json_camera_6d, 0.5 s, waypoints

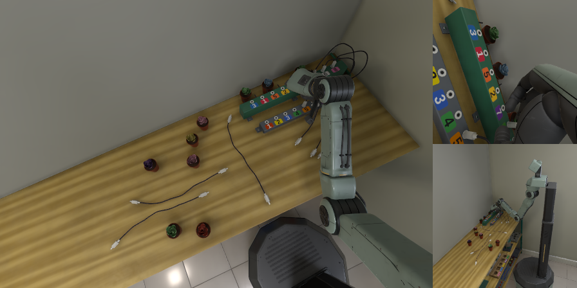R 335 -197 815, 49 4 87, -67 -62 40, 14, tips 22 33 128, 23 80 131, 8 52 89, -14 49 80. Base. Camera 840, -11 -37 -92
{"arm": {"position": [0.335, -0.197, 0.815], "rotation": [-0.558, 0.781, 0.281, -0.670, -0.623, 0.403], "gripper": 0.014, "thumb": [0.022, 0.033, 0.128], "index": [0.023, 0.080, 0.131], "middle": [0.008, 0.052, 0.089], "ring": [-0.014, 0.049, 0.080]}, "base": [0.000, 0.000, 0.000]}

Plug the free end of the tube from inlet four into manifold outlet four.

{"arm": {"position": [0.350, -0.101, 0.813], "rotation": [-0.644, 0.714, -0.273, -0.759, -0.556, 0.338], "gripper": 0.015, "thumb": [0.022, 0.033, 0.128], "index": [0.023, 0.079, 0.131], "middle": [0.008, 0.052, 0.089], "ring": [-0.014, 0.049, 0.080]}, "base": [0.000, 0.000, 0.000]}
